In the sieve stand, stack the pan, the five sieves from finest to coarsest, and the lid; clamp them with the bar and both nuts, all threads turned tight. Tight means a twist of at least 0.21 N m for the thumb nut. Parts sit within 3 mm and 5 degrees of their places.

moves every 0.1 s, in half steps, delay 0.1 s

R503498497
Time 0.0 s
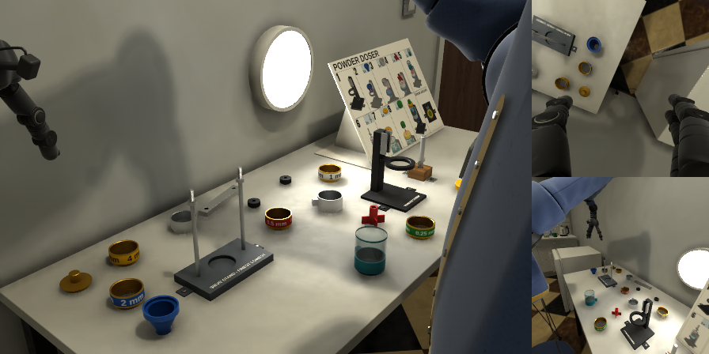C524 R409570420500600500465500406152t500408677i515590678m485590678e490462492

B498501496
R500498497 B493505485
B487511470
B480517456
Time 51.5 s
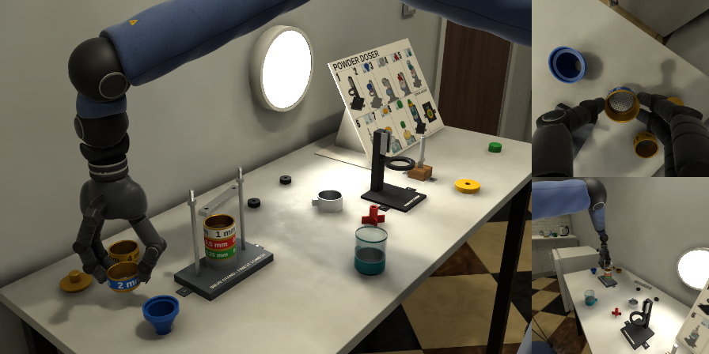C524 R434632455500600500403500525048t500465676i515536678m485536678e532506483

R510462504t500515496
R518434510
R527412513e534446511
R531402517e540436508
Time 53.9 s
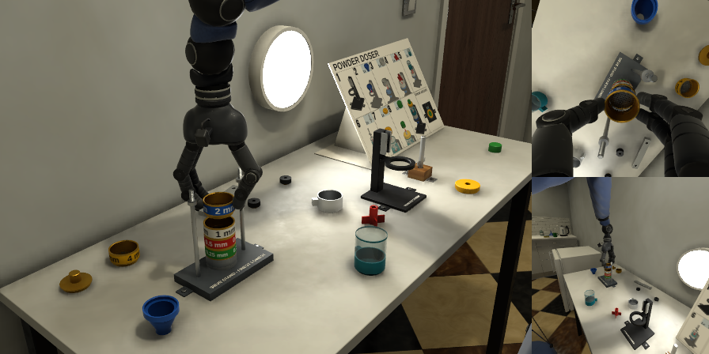C524 R474611479500600500403500526048t500465676i515536678m485536678e573487507

R497508497
R496516496
R497518494
R499516496
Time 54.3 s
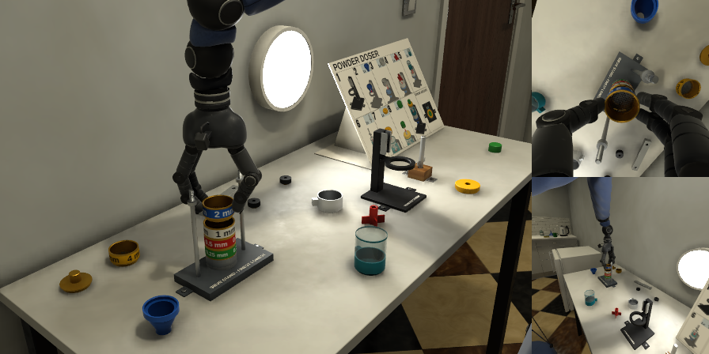C524 R474613479500600500403500526048t500465676i515536678m485536678e572489507

R500512497
R501508499
R500506497
R500504497
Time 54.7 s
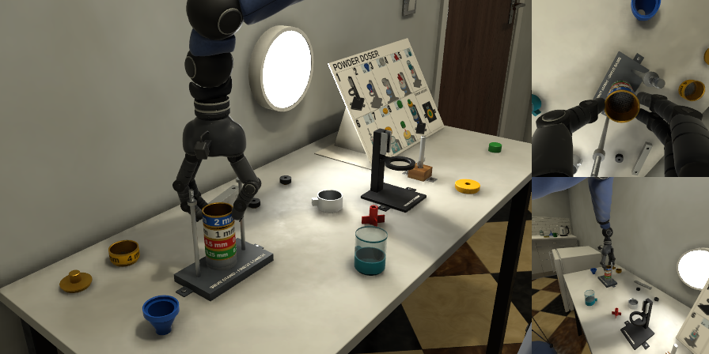C524 R474616479500600500403500526048t500465676i515536678m485536678e571491508

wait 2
R500500497t500511498i500490498m500490498
Rt500504499i500497499m500497499
Rt500499500i500501500m500501500
Rt500498500i500502500m500502500
Rt500497500i500503500m500503500
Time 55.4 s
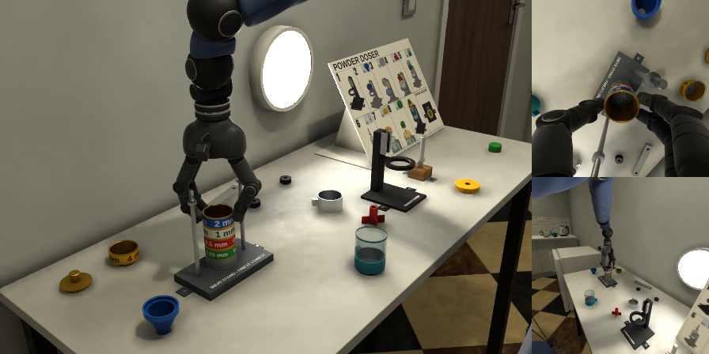C524 R474617479500600500403500526051t500463677i515537678m485537678e571491508

Rt500497500i500504500m500504500
Rt500497500
Rt500497500i500502500m500501500
R500494497t500495500i500503500m500503500
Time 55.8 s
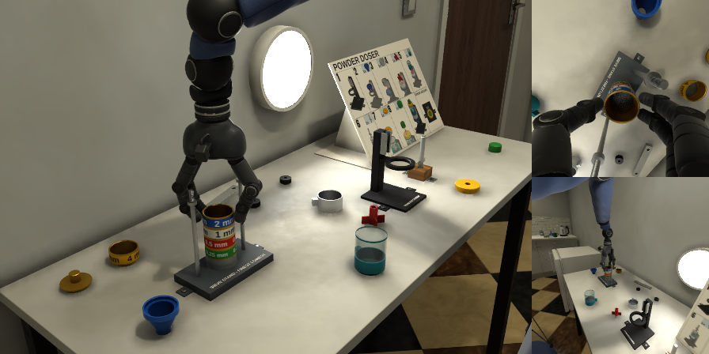C524 R474617479500600500403500526058t500460677i515540678m485541678e571491508

R499482499t500494500i500504500m500504500e499488493
R493464499
R476444502
R456436507
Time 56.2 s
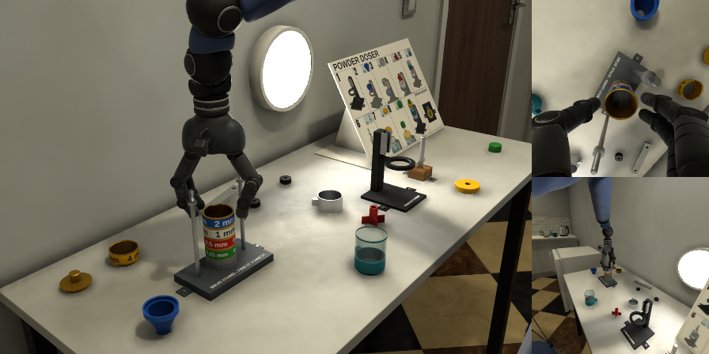C524 R472612479500600500403500526067t500454677i515543678m485544678e571487505

R434448510
R417470516501498499500e433496457
R407500518e419514454
R407524518e418534458
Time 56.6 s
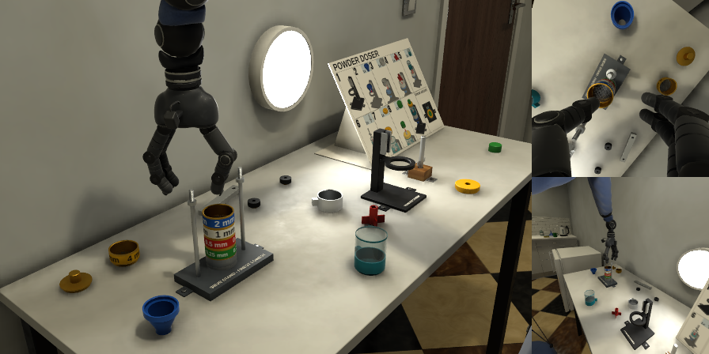C524 R457603482501600500403501525068t500454676i515544678m485544678e558485497

R415546518e421550464
R422558516e423560467
R428568516e428566468
R431574513
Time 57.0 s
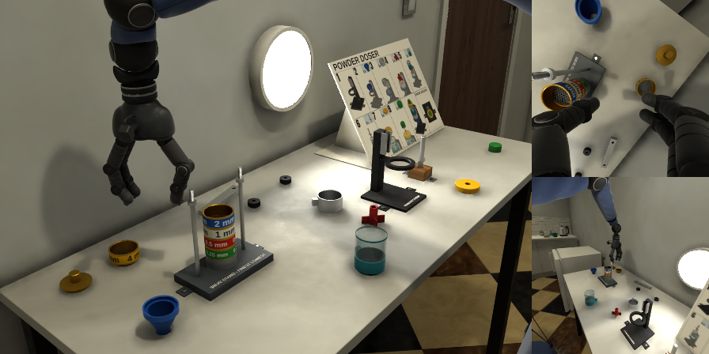C524 R439614487501600499403501525068t500454676i515544678m485544678e542496488

R439576510
R451576507
R469564506
R487544501
